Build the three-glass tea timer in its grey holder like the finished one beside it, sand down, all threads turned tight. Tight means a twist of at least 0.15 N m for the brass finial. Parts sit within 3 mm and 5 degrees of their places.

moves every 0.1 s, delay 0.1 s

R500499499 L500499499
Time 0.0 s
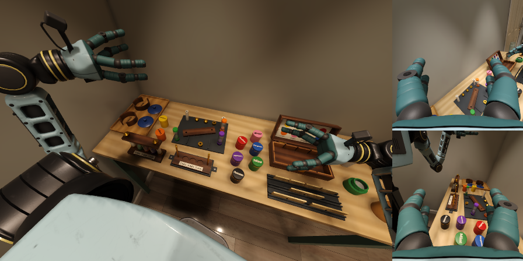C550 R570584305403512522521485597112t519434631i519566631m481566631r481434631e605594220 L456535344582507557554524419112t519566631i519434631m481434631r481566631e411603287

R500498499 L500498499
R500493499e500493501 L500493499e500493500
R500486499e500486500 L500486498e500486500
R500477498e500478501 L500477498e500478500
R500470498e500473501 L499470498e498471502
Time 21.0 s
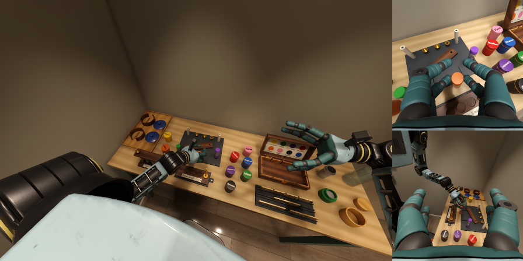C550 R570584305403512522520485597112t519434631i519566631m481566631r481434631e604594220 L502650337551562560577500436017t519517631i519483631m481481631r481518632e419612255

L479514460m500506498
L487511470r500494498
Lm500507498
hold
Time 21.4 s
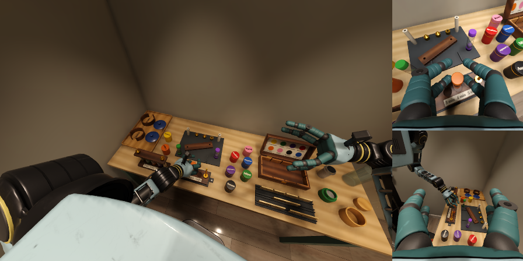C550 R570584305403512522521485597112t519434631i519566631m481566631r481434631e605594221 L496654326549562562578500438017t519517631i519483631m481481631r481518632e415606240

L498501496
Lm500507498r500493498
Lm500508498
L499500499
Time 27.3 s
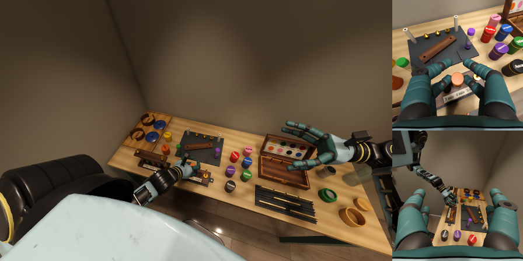C550 R570584305403512522521485597112t519434631i519566631m481566631r481434631e604594220 L495653324549562562578500438017t519517631i519483631m481482632r481518631e414605238

L501513502
L500512501m500519492r500483494
L500508500
L499507499
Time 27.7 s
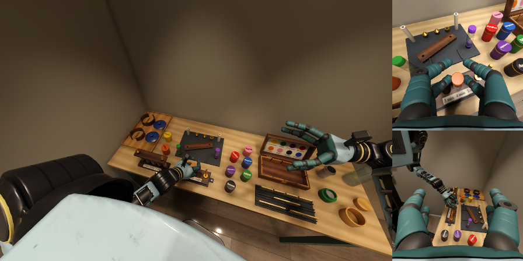C550 R570584305403512522521485597112t519434631i519566631m481566631r481434631e604594220 L496656325549562562579500438017t519517631i519483631m481482631r481518631e416606239

L499505499
L499505499
L499505500r500482493
Lm500519492
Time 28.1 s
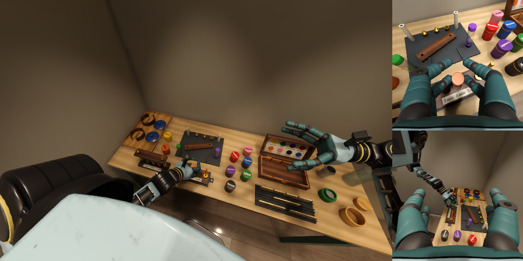C550 R570584305403512522521485597112t519434631i519566631m481566631r481434631e605594221 L496658325549561562578500438017t519517631i519483631m481483631r481518631e416606239

hold
hold
L500496500r500481493
L499489500
L499484499
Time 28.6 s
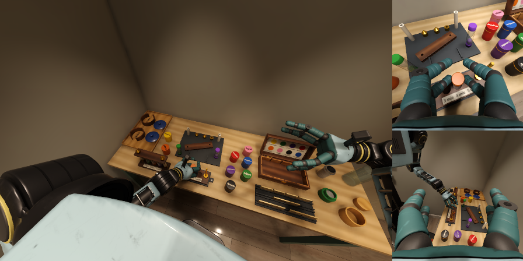C550 R570584305403512522521485597112t519434631i519566631m481566631r481434631e605594221 L496658325549562562578500438017t519517631i519483631m481483631r481518631e416606239

L498482498
L498486496r500480492
hold
hold
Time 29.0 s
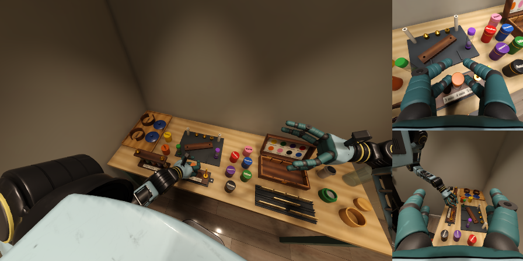C550 R570584305403512522521485597112t519434631i519566631m481566631r481434631e604594220 L496653324548562562578500438017t519517631i519483631m481483631r481518631e415605238

hold
Lr500479491
hold
hold
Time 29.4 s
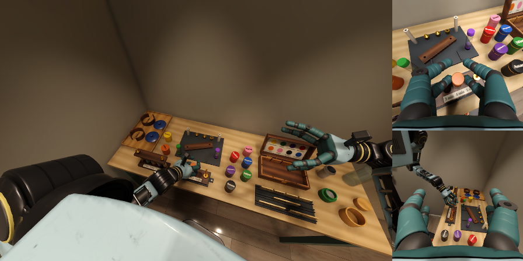C550 R570584305403512522521485597112t519434631i519566631m481566631r481434631e604594221 L496652324549562562578500438017t519517631i519483631m481483631r481518631e415605238

L499507501
L500514502r500479491
L500516502r500478491
L500513501
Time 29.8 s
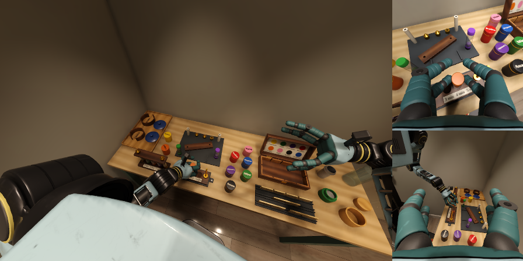C550 R570584305403512522521485597112t519434631i519566631m481566631r481434631e604594221 L496654325549562562578500438017t519517631i519483631m481483631r481518631e415605238

L500509500
L499507500m500520493
L499505499
L499505499
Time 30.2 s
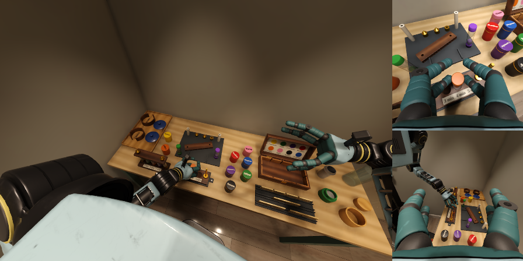C550 R570584305403512522521485597112t519434631i519566631m481566631r481434631e604594220 L496658325549562562578500438017t519517631i519483631m481483631r481518631e416606238

Lr500478491
Lm500521492
Lr500478491
hold
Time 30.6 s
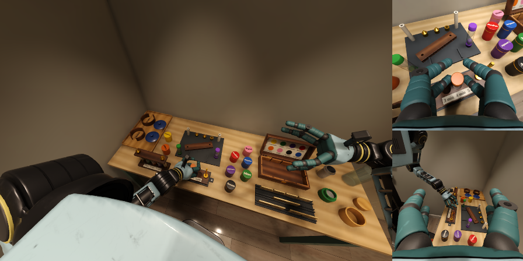C550 R570584305403512522521485597112t519434631i519566631m481566631r481434631e605594221 L496658325549562562578501438017t519517631i519483631m481482632r481517631e417606239

hold
L499500500m500521491e497500503
L499496500499500500500
L498495499496500501500m500522491
L498494498494500501500
L498495497494500501500r500477491
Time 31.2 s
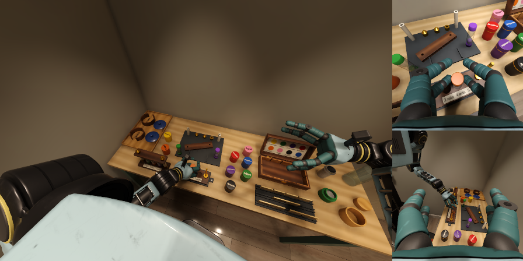C550 R570584305403512522521485597112t519434631i519566631m481566631r481434631e604594221 L496657325548563561579500438017t519517631i519483631m481482631r481517631e415606239

L498497497
hold
Lr500477490
Lm500522490
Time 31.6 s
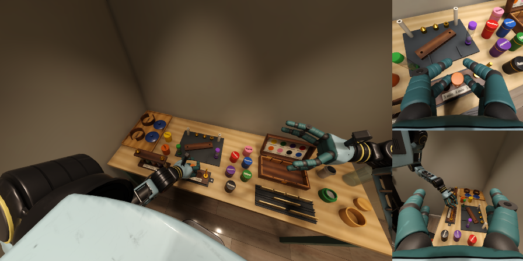C550 R570584305403512522521485597112t519434631i519566631m481566631r481434631e605594220 L495656324548566558579498438017t519517631i519483631m481482631r481517632e414606241

Lm500523490
hold
L500500500
L500500501
L501500502r500477489
L502500502
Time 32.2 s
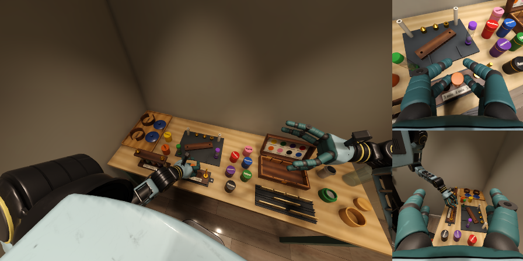C550 R570584305403512522521485597112t519434631i519566631m481566631r481434631e604594221 L495656325548566558579498438017t519517631i519483631m481482631r481517632e414606241

L501501501
L501503500m500524489
L500504500
L499505500
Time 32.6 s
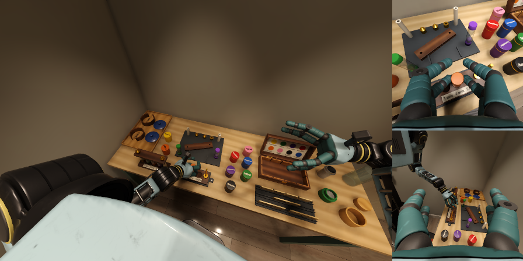C550 R570584305403512522521485597112t519434631i519566631m481566631r481434631e604594220 L496657325548566558579498438017t519517631i519483631m481482631r481517631e415607241

L499505500
L499505499r500477489
hold
hold
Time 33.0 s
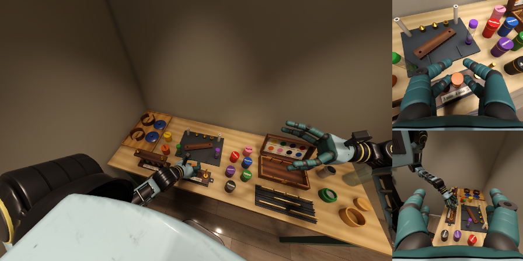C550 R570584305403512522521485597112t519434631i519566631m481566631r481434631e604594220 L496659325548566558579498438017t519517631i519483631m481482631r481517631e415607242

hold
Lm500525488
hold
hold
L499500500t500509500i500491500m500516491r500485491
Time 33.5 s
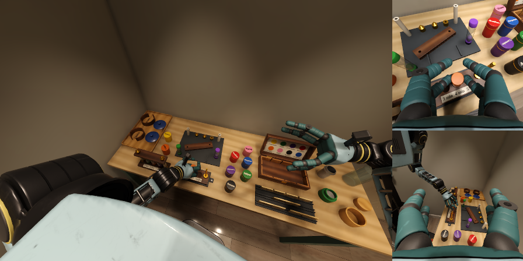C550 R570584305403512522521485597112t519434631i519566631m481566631r481434631e604594221 L496659325548566558579498438017t519517631i519483631m481482631r481518631e415607242

Lm500514491r500487491
Lm500513491r500488491
Lm500512493r500489493
Lm500510495r500490495
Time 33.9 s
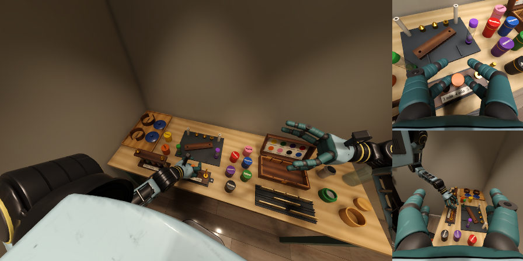C550 R570584305403512522521485597112t519434631i519566631m481566631r481434631e604594220 L496659325548566558579498438034t519525631i519475631m481482628r481519628e415607242

Lm500509496r500491496
L499494499m500507497r500492497
L499484499m500506498r500493498
L502477503500501500500m500505499r500495499
